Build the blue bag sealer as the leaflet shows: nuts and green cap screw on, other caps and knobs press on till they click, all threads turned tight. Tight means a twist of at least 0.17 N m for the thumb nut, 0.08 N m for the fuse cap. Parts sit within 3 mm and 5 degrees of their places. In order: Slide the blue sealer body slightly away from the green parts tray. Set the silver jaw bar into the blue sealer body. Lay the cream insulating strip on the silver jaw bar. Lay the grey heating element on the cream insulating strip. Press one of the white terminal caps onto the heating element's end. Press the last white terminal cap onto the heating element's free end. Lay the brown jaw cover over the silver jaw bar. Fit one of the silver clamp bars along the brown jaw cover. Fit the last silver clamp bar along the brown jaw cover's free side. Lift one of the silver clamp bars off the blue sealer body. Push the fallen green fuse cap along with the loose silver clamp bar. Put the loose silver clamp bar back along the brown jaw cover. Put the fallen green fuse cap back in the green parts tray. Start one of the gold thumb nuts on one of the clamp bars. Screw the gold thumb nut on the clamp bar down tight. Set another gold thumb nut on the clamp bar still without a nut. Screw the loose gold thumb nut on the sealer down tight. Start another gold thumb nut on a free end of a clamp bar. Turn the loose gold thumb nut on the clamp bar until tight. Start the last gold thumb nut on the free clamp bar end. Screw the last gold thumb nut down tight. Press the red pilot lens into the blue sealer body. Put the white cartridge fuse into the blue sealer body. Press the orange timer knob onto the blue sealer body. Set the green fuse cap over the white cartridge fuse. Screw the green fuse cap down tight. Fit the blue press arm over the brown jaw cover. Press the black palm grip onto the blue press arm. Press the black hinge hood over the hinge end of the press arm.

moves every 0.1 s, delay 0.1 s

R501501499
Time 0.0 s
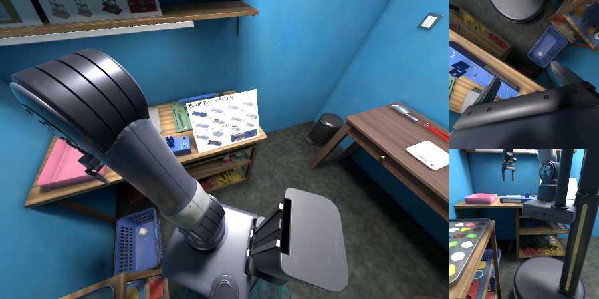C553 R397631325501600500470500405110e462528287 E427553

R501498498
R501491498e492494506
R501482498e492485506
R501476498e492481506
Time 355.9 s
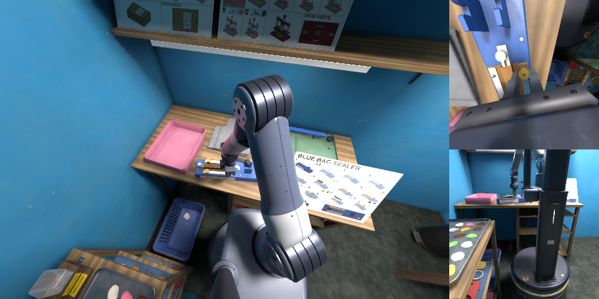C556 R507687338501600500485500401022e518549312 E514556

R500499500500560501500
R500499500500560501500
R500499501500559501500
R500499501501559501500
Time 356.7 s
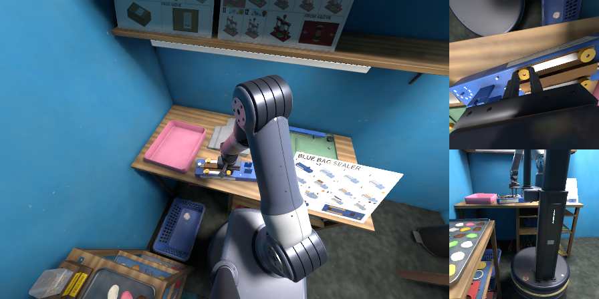C556 R507687338501600499406501533022e518549312 E514556

R501499501500561501500
R501499501501561500500
R501499500501562500500
R501499500500562501500
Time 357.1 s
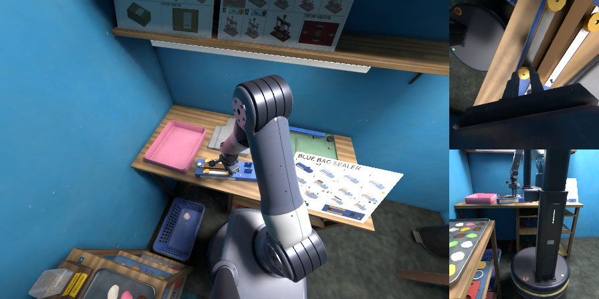C556 R507687338501600500466500594024e518549312 E514556

R501499500500561501500
R501499500500557500500
R500499500501537500500
hold
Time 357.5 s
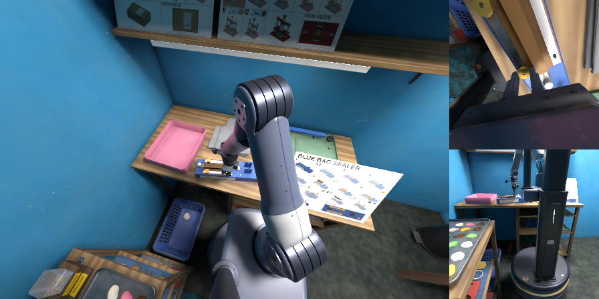C556 R507687338500600500538500593024e518549312 E514556

hold
hold
R501499500500525501500
R501499500500545501500
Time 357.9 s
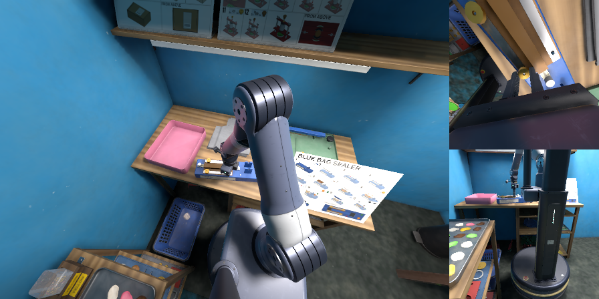C556 R507687338500600499552501585024e518549312 E514556

R501499500501535500500
hold
R501499500500503500500
hold
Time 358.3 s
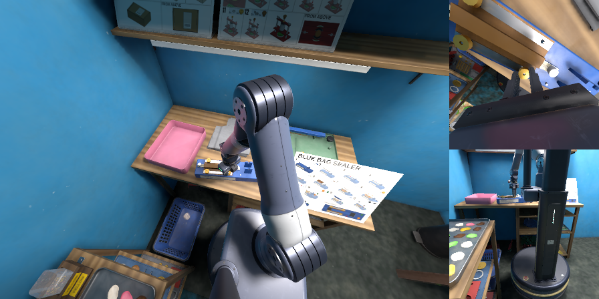C556 R507687338500600500575500566022e518549312 E514556

hold
R501499500500501500511
hold
hold
R501500499
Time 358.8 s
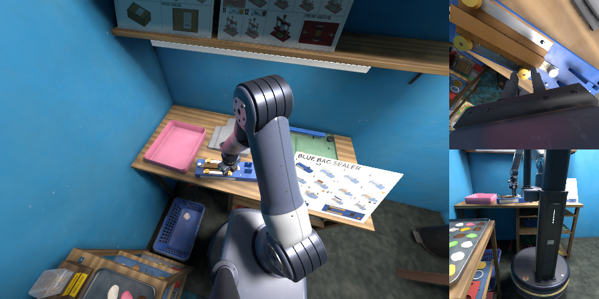C556 R507687338500600500576500566033e518549311 E514556

R501497499
R501485499
R504470500501498500500
R515460505501490501500
